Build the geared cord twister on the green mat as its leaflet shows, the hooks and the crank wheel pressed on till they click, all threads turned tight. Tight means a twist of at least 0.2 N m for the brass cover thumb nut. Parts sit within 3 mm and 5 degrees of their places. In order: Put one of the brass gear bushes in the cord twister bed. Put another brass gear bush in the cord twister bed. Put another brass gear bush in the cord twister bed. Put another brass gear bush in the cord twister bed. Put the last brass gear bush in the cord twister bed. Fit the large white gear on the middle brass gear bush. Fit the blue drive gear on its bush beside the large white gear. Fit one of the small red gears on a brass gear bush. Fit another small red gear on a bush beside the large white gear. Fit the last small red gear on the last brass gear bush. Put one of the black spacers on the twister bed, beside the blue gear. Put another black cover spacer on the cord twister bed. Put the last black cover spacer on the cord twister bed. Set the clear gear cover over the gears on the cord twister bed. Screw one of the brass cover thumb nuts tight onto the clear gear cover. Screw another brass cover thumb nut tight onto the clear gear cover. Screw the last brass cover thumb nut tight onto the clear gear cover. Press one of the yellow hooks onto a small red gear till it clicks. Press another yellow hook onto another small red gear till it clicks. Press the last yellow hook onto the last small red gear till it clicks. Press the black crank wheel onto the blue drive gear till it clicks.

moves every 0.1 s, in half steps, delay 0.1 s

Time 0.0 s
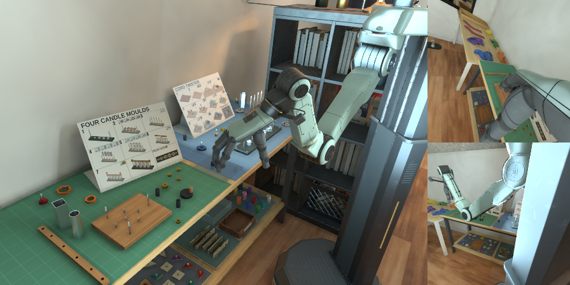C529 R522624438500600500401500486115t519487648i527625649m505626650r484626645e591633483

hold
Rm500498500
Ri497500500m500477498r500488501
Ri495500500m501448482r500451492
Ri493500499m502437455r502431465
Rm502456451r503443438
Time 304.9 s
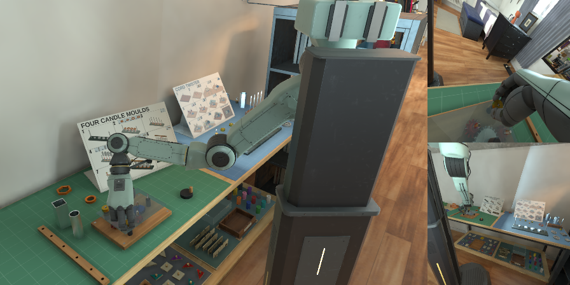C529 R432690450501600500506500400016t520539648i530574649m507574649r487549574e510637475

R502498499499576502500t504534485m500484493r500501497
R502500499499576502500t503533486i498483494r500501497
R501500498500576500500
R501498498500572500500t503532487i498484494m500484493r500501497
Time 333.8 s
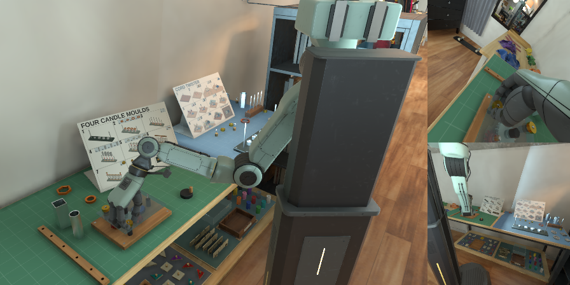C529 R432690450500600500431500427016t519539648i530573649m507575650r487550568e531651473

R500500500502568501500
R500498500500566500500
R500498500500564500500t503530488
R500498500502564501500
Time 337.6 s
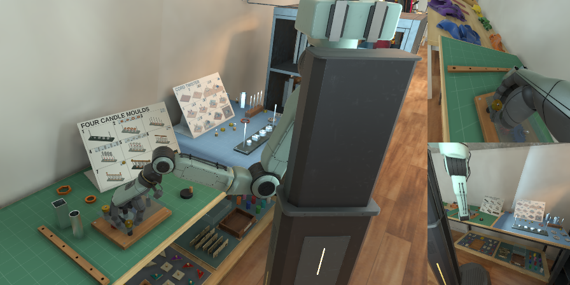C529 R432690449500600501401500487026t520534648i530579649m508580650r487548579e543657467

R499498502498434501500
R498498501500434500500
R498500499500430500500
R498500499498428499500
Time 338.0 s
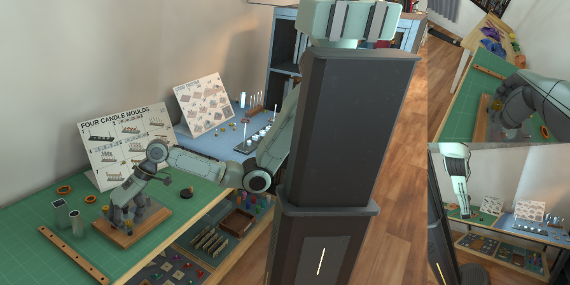C529 R432690450500600501420500440026t520534648i530579649m508580650r487548579e537654471

R499498502499426498500r500500501
R499498502499422498500t500502500m500498500
R498498501498420499500t500508499i500497500m500496499r500501497
R498498499498422499500t500499500i500500501m501500500r499500500
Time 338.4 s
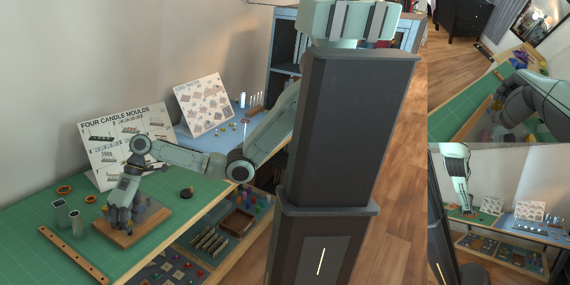C529 R432690450500600501466501406025t520534648i530579649m508579650r487548580e523646475

R498498499501424498500t500497501r500500501
R498498499501430498500t499496501i500502500
R498498499501438498500t499497501
R500498500501440498500m499500500
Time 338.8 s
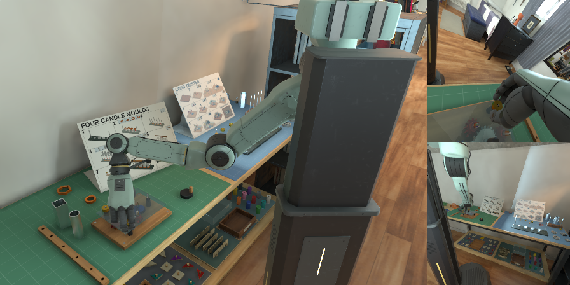C529 R432690450499600500523500403025t520534649i530579650m509579650r487549580e506633475

R500498500498452499500
R501498498500476500500
Rt500501500
hold
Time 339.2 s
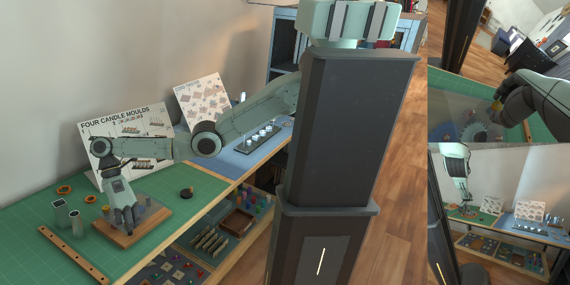C529 R432690450500600500554500416027t519532649i530579650m508579650r487549580e496622472

hold
R499500502500504500500t500504499i500498500m500497500
Rt500506500i500496500m500496500
R500500500500504500500i500496500m500495500
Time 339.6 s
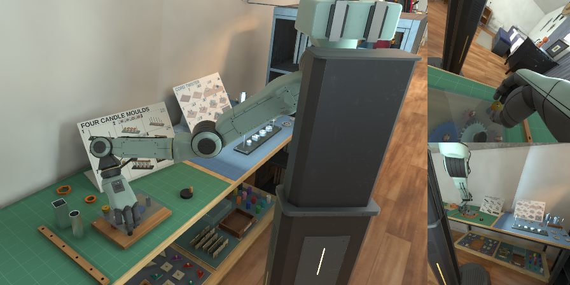C529 R432690450500600500553500415025t519534649i530579650m508578650r487549580e496622472

R500500500500506500500t500499500i500496500m501500500
R500500500500506500500t500502499i501500500m500499499
R500500500500510500500t501517495i499494498m500493497r500500498
R500500500500530500500t503531489i498488495m499486494r500500496
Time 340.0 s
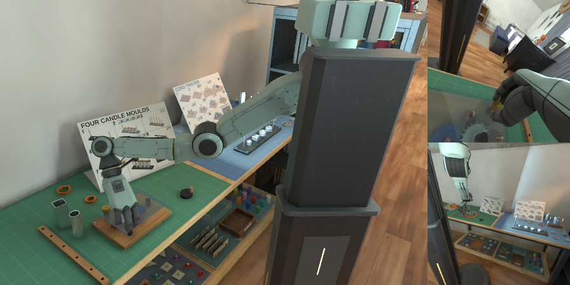C529 R432690450500600500550500413021t519536649i531575650m508577650r487549580e497623473

R502500501500550500500t505539484i497483494m499482492
R502500499500558500500t505537484i497483494m499482492r500500496
R502500499499566502500r500500497
R502500499499574502500r500500497
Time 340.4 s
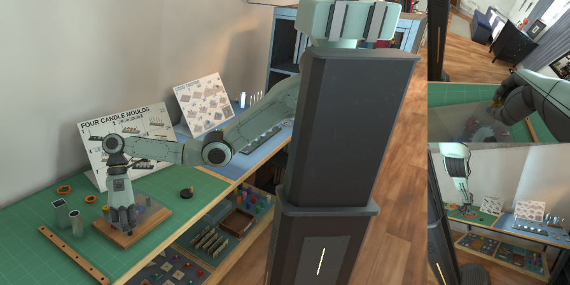C529 R432690450500600501519501402016t519540648i531574649m508575649r487549575e506633475

R503500497500576500500t504535485r500501497
R501500496500576500500
R501500498499578502500t504533486i498484494m499484493r500501497
R501500498499576502500t504531487i498485495m499485494r500501497
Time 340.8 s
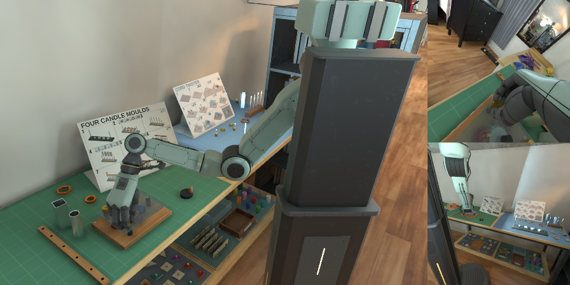C529 R432690450501600500462501408016t519539648i530574649m508575649r487550571e523646475

R501500498499572502500t504530488r500501497
R501500498501570502500i497486495r500501498
R501500498502568501500t504529489r500501499
R501500498500564500500t503528489i498486495m500486494
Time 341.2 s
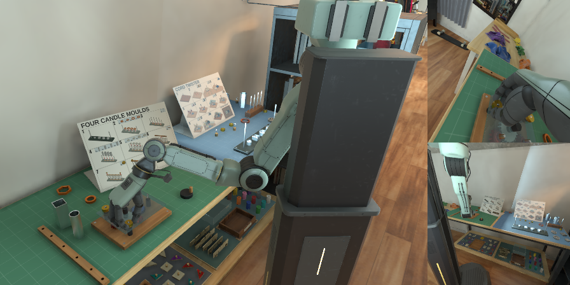C529 R432690450500600500418500443016t520540648i531575650m507575649r487551568e538654471

R499500498502564501500
R498500499502566501500
R498500499502564501500
R498500499502564501500
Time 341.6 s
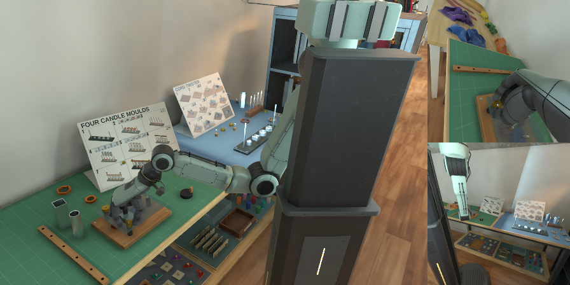C529 R432690449500600499400500490016t520540648i531574649m507575650r487551568e544657467

R498500499502566501500
R498500499502568499500
R498500499501568498500
R500500500500572500500
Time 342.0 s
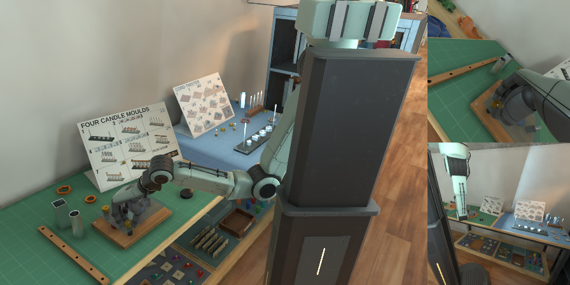C529 R432690449500600500408500540016t520540648i531574649m508575650r487551568e542656462

R499500502501576498500
R499500502501576498500
R500500500502578499500
R499498502501580498500
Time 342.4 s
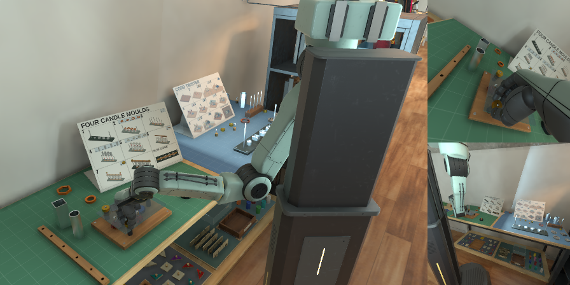C529 R432690449499600499445500583016t520540648i531574649m508575649r487551568e532650455

R499498502501564498500
R501498502501532498500
hold
hold
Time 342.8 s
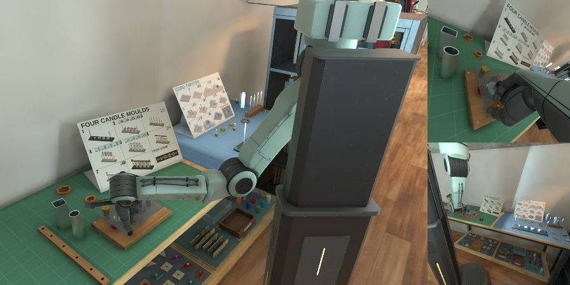C529 R431690449500600500487500599016t520540648i531574649m508575649r487551568e520642449

R501498502500496500500t503523491i497489496m500489495
R501498502500494500500t501509498i499496499m500496499
R502498501500494500500t499500500i501500500m500501500
R502500501500488500500t499500500i501501500
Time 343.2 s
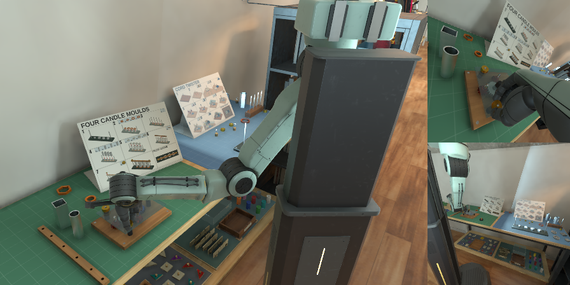C529 R432690449500600500485500599017t520539648i531575649m508575649r487551568e521642449

R502500501498462499500t500500499m500501500
R502500501498432499500i499501500m500501500
R502500501499420502500t500498500i499502500m500503500
R502500501499420502500t499498500i500503500m500504500
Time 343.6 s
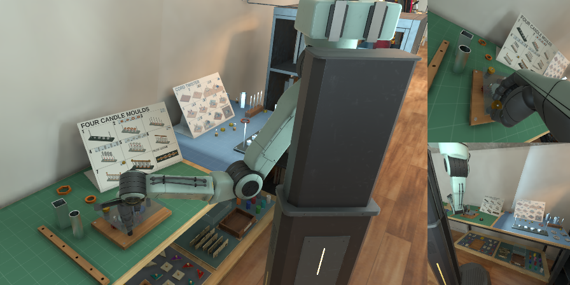C529 R432690449501600500458501591021t521536648i532576650m508577650r487551568e528647453

R502500501499422502500t499498500m500502500
R500500500499426502500t499498500i500501500m500499500r500499502
R500500500499430502500m500499500r500498506
R502500501499432502500r500499506
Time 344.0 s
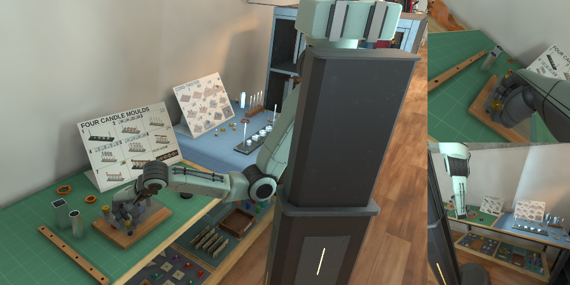C529 R432690449501600500414500551026t520534648i532579650m508580650r487551568e540655460

R502500501498432501500r500499507
R500500500498434499500r500499506
R499500502498436499500
R499500502498436501500
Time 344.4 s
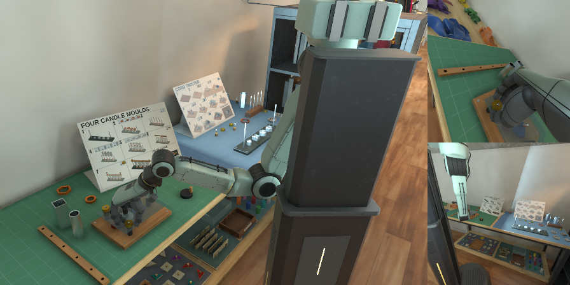C529 R432690449501600501400501502026t519533648i531579650m508579650r487549577e544657466

R500500500498436501500r500500501
R500500500498436499500
R499500502498434499500i499500500
R499500502498432499500
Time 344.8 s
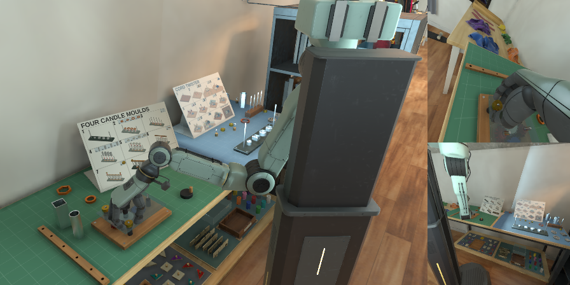C529 R432690449500600501411500454026t520534648i531579650m508579650r487549579e540655470

R498500501498430499500
R498500501498426499500
R499500502498422499500
R499500502500420500500t499499500
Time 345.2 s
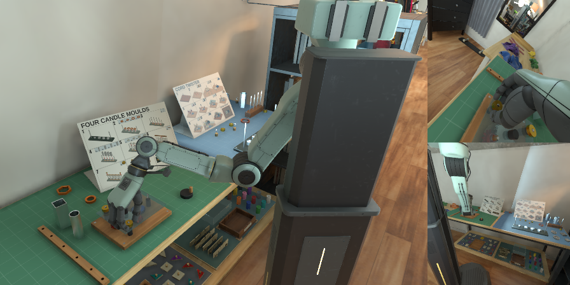C529 R432690450500600500448500415026t520534648i530579650m508579650r487549579e528650474

R498500499501422498500
R498500499499424498500
R498500499499428498500t499499501
R498500499501434498500
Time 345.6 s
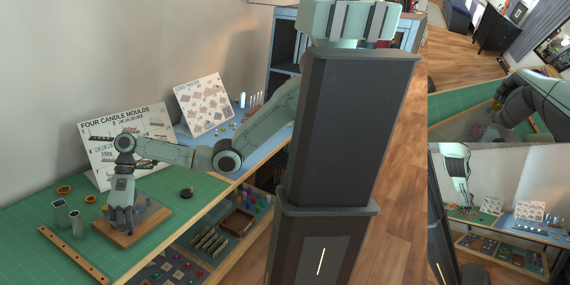C529 R432690450499600500505500400026t520534648i530579650m508579650r487549579e511638475

R498500499501438498500
R500500500500446500500t499498500
R501500498500470500500
R501500498501490498500
